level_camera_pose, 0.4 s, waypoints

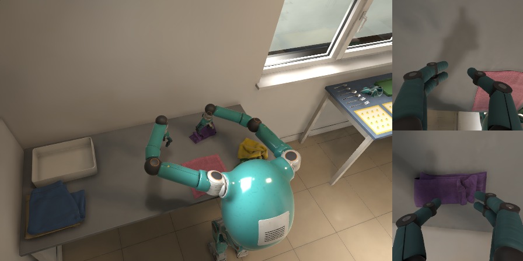R 152 1478 1282, -10 99 13, -83 -1 -56, 62, tips 0 -40 146, 12 39 147, -12 39 147. L -119 1418 1069, 0 100 -1, 94 0 34, 36, tips 0 27 145, 12 -26 146, -12 -26 147. Base. Camera 1567, 5 76 65, 100 -7 0
R538870571490599513417499444062t500500500i500500500m500500500 L470855517500600499594500534036t500500500i500500500m500500500 B500500500

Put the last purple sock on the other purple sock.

R559871585484599503412488453064t500499500i500501500m500501500
